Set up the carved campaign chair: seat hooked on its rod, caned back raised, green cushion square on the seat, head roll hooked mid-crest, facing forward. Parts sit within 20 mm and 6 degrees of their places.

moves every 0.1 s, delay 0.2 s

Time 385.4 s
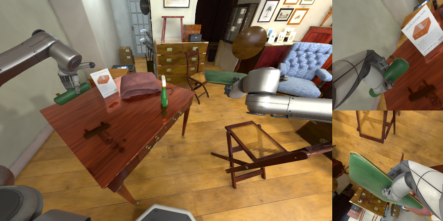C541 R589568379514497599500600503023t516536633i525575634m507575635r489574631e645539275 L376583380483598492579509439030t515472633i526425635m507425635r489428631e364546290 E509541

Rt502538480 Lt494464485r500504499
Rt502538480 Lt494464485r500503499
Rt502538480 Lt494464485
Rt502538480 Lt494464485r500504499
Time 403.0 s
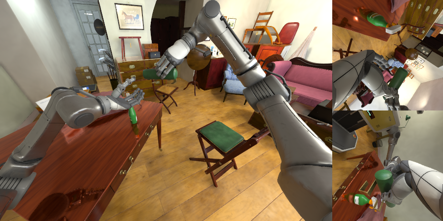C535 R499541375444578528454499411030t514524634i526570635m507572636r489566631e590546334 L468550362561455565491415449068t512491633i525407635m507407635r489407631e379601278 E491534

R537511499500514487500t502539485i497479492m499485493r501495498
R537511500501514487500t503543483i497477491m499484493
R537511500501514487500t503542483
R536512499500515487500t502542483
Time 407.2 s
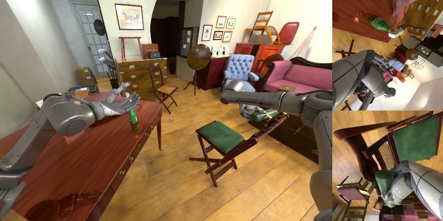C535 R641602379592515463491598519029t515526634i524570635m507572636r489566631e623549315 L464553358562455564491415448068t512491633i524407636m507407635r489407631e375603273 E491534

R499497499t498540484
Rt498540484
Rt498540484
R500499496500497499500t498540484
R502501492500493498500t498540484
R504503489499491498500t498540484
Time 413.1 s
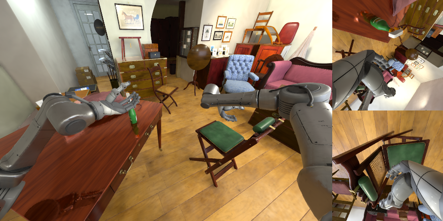C535 R612605386598511483491598515074t511506634i525596635m507596635r489597631e611548325 L464553358562454564491415448068t512491633i524407636m507407635r489407631e375602273 E491534

hold
hold
hold
hold
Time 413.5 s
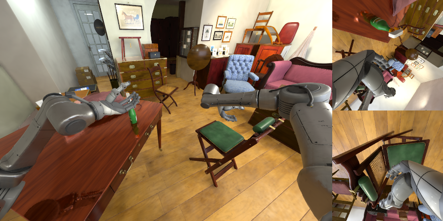C535 R612605386598511483491598515074t511506634i525596635m507596635r489597631e611548325 L464553358562454564491415448068t512491633i524407636m507407635r489407631e375602273 E491534

done
